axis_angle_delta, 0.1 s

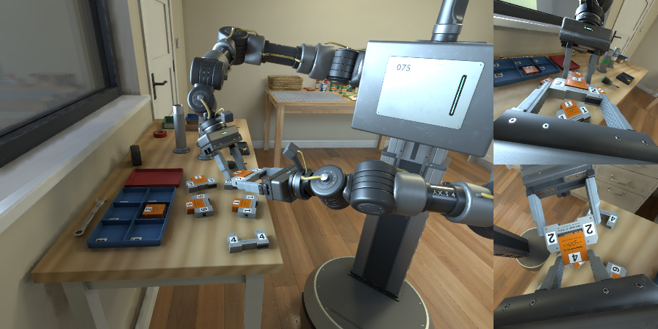R 539 -319 110, 0 59 -81, 100 0 0, 45. L 539 -251 117, 0 -97 -25, -100 0 0, 90. Camera 1023 124 445, -69 -58 -43, -65 76 3

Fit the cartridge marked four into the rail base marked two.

right position: 0.0 0.0 0.1; rotation: 0.90 -0.16 0.40 0.3; gripper: 3.5
left position: -0.1 -1.1 -0.3; rotation: 0.74 0.55 -0.37 0.1; gripper: 8.8
